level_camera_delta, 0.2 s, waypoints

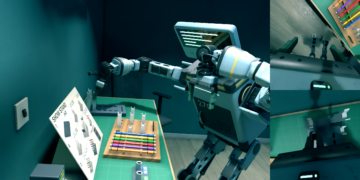R -234 486 1514, -35 94 -3, -9 0 100, 9. L 302 311 993, 0 100 0, -53 0 85, 110. Base. Camera 601, 2 27 96, 100 -6 0

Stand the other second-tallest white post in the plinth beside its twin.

R500501500501500500517 L500500500 B500500500
